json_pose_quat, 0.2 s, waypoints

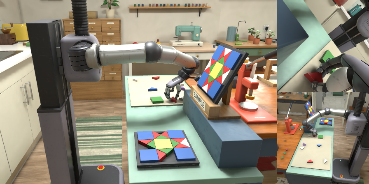R 488 -46 828, 0 0 -100, -100 -8 0, 18, tips 13 23 104, 20 54 105, 6 54 105, -8 34 52. Base. Camera 236 -1093 1269, 7 93 -36, 100 -7 0
{"arm": {"position": [0.488, -0.046, 0.828], "rotation": [0.000, -0.734, 0.679, 0.000], "gripper": 0.018, "thumb": [0.013, 0.023, 0.104], "index": [0.020, 0.054, 0.105], "middle": [0.006, 0.054, 0.105], "ring": [-0.008, 0.034, 0.052]}, "base": [0.000, 0.000, 0.000]}

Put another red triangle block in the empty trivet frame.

{"arm": {"position": [0.466, -0.067, 0.867], "rotation": [0.001, -0.698, 0.716, 0.001], "gripper": 0.004, "thumb": [0.014, 0.033, 0.102], "index": [0.019, 0.049, 0.104], "middle": [0.005, 0.048, 0.103], "ring": [-0.008, 0.034, 0.049]}, "base": [0.000, 0.000, -0.001]}
